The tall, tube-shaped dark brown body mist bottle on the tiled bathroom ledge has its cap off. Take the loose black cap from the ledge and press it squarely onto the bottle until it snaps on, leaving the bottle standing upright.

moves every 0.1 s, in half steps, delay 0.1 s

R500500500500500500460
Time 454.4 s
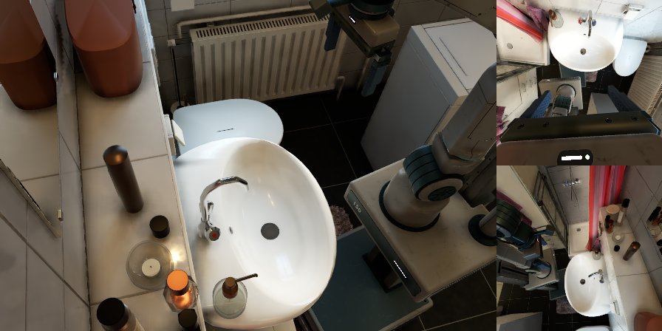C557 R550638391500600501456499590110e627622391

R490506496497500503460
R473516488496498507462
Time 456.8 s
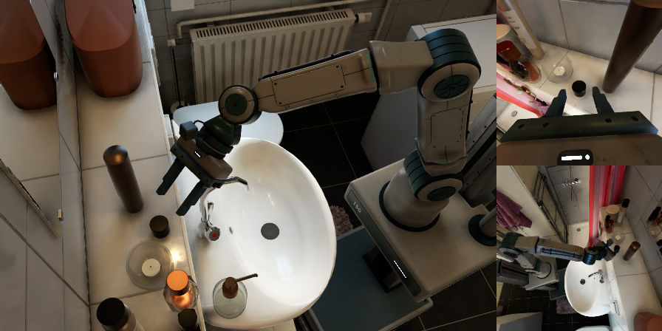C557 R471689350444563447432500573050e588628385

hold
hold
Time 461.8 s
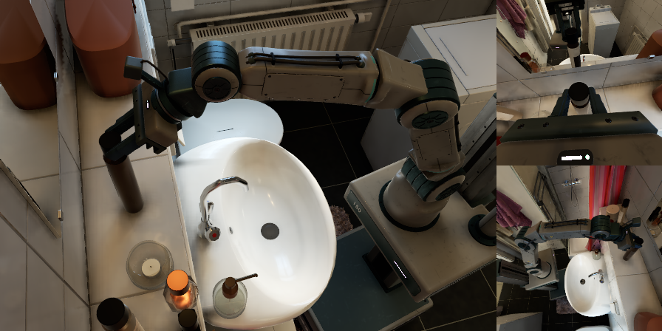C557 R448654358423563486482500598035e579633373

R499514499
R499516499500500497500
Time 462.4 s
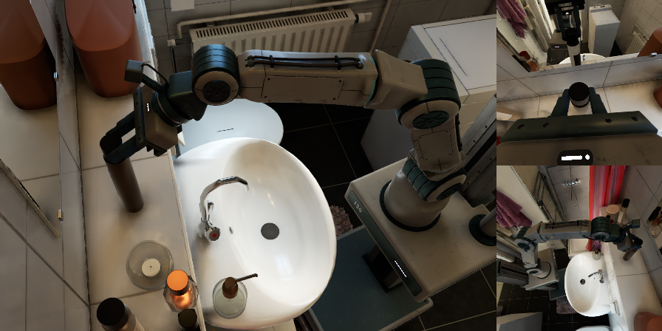C557 R448655358423563486482500598035e579633373

R484564493504500484500
R484566493
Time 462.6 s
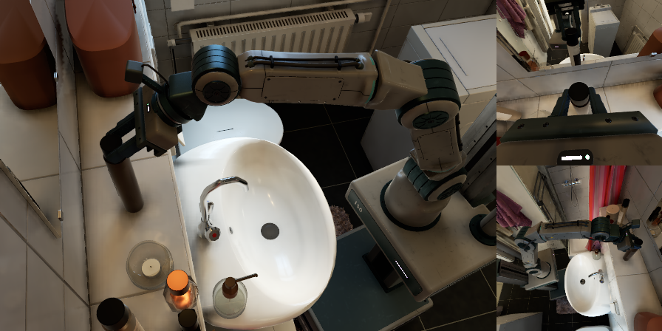C557 R448655358423563486482500598035e578633373

hold
hold
R490546496502500489500
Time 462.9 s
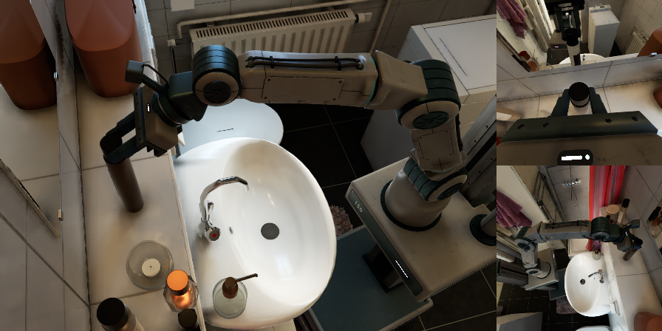C557 R448655358423563486483500598035e578634373

R494528497501500493500
R497514497501500496500
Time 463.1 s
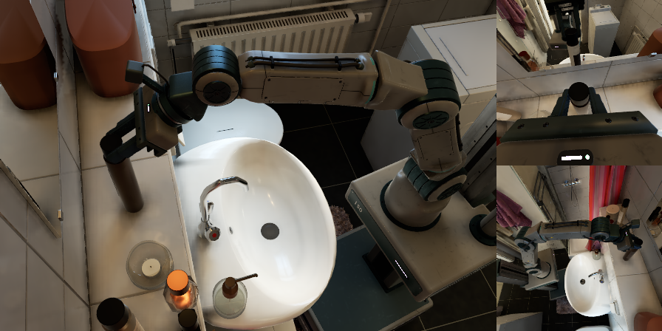C557 R448655358423563486483500598035e578634373

R500502500500500500500
R500494500
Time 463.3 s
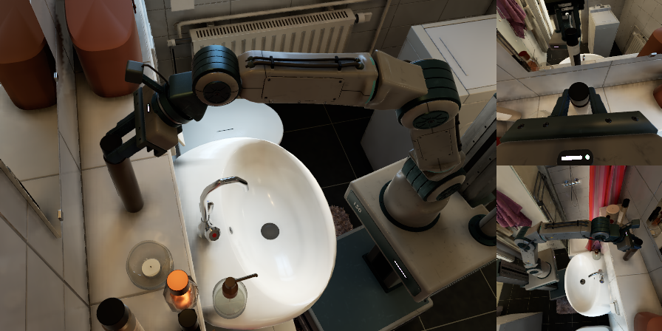C557 R448655358423563486483500598035e579633373

R500488500
R500488500
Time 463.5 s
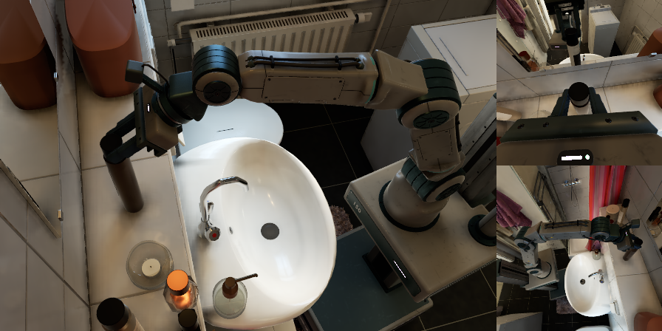C557 R448655358423563486482500598035e580633373

hold
hold
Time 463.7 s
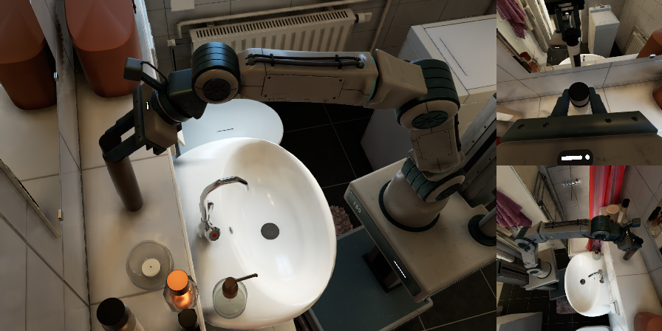C557 R448654358423563486483500598035e579633373

hold
R500504500
R500508500
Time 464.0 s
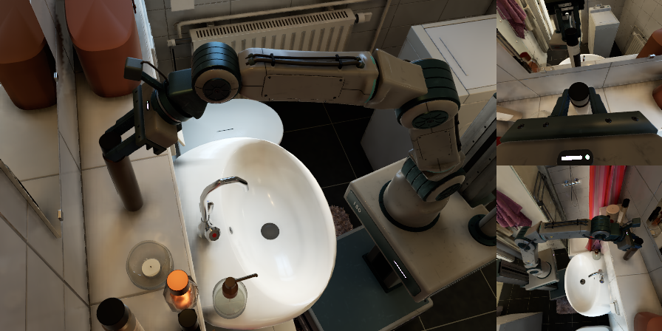C557 R448654358423563486483500598035e579633373

R500508500
R500506500500500500521
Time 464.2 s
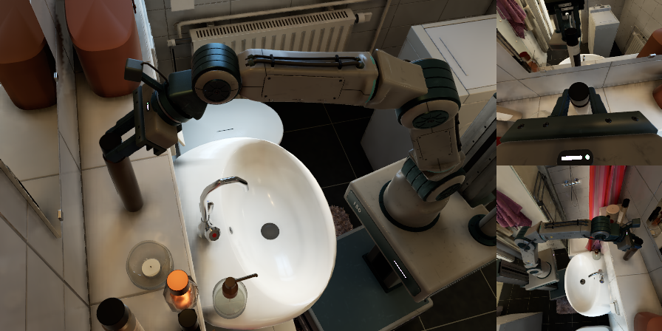C557 R448655358423563486483500598035e579633373

hold
hold
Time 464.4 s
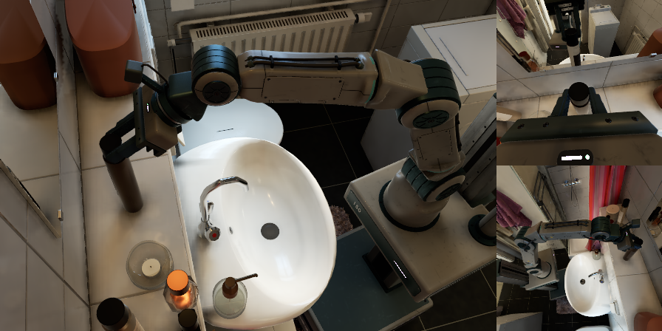C557 R448655358423563486483500598038e580633373

hold
R503500500
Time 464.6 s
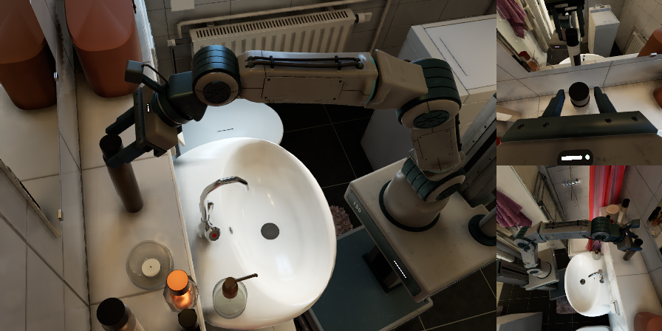C557 R448655358423563486483500598056e580633373

R514494502
R528484505
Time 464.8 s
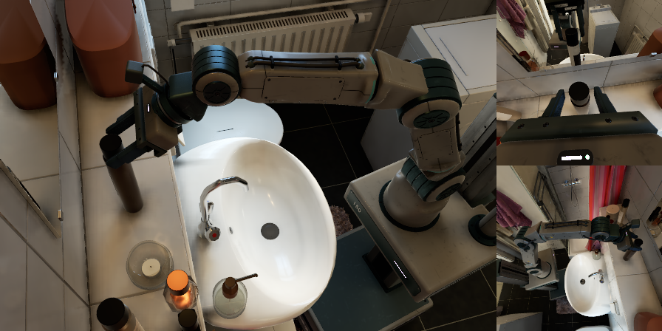C557 R448655358423563486483500598056e580633373

R544476508
R556472511500500500540
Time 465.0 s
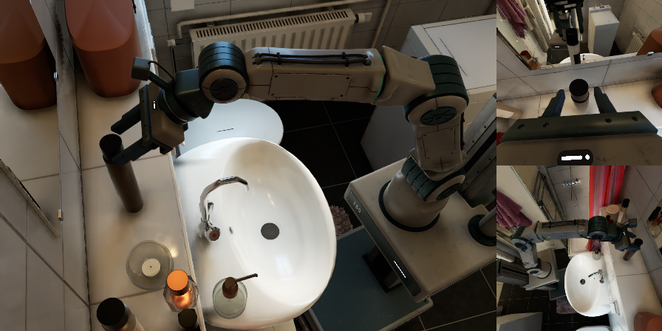C557 R452653359423563486483500598056e582632374

R568472515500500500540
R580474517500500500538
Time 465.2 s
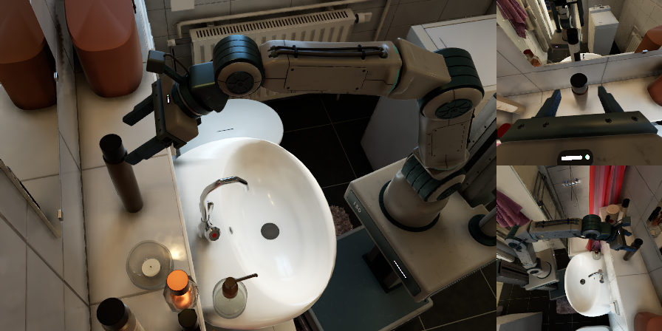C557 R458651360423563486482500598087e588629376

R584478516
R577482514
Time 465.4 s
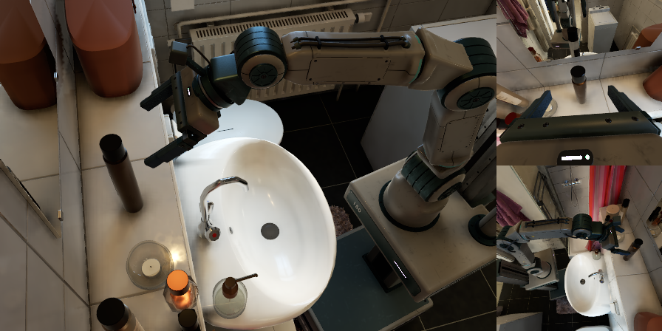C557 R466648362423562486482500598110e595626379

R560488512
R541492509
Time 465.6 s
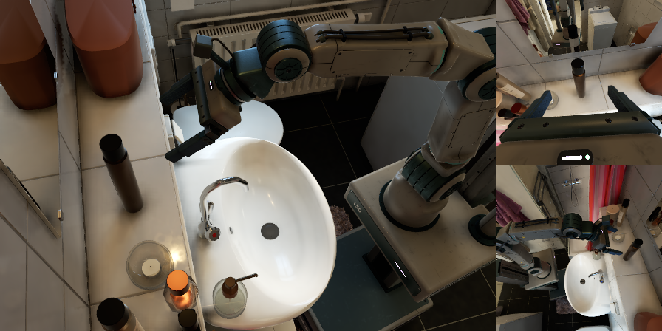C557 R474646363423562486482500598110e603624382

R520496505
R506500500
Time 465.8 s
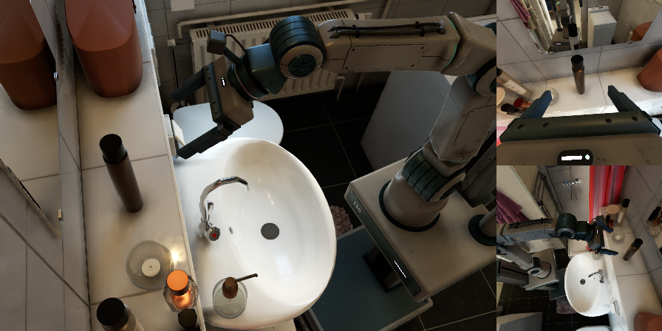C557 R478646364423562486482500598110e608623385

hold
hold
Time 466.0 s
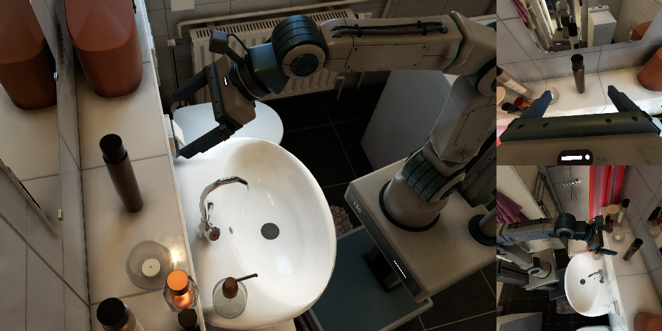C557 R478646364423562486482500598110e609623385

hold
hold
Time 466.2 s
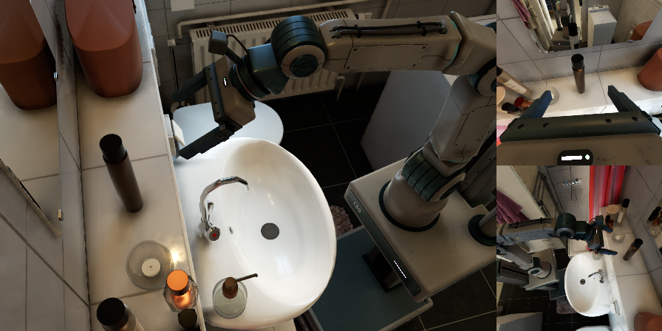C557 R478646363423563486482500598110e609623385

hold
hold
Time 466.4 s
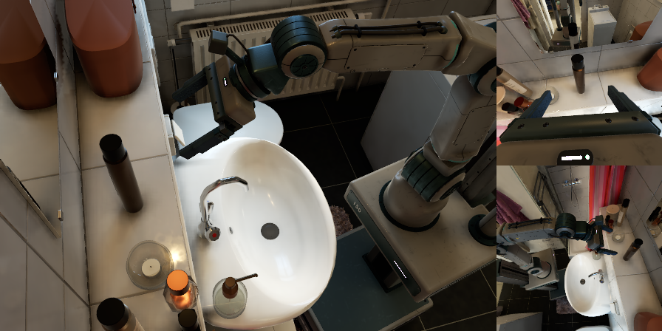C557 R478646363423563486482500598110e609623385

hold
hold
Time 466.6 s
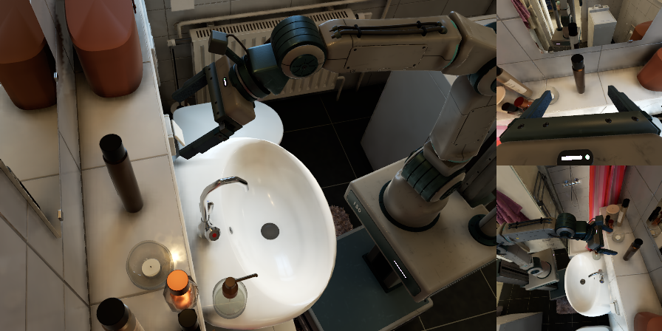C557 R478646363423563486482500598110e609623385

hold
hold
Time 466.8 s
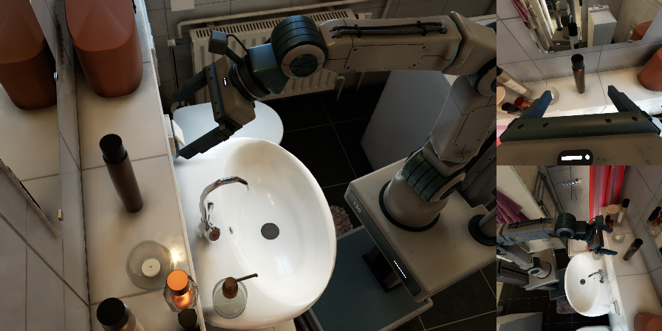C557 R478646363423563486482500598110e609623385

done
